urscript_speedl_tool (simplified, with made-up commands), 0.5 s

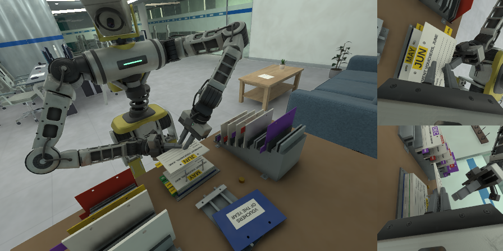R -86 442 531, 99 0 -13, 0 -100 0, 4. L -63 396 494, -52 86 0, -62 -38 68, 19. Base. Camera 544, -6 54 84, 99 11 0

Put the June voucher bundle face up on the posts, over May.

right: speedl(in_tool([-0.028, -0.016, 0.032, 0.00, 0.00, 0.00]), a=5)
right: rq_move(254)
left: speedl(in_tool([0.000, 0.000, 0.000, 0.00, 0.00, 0.00]), a=5)
left: rq_move(210)
set_base([0.000, 0.000, 0.000])
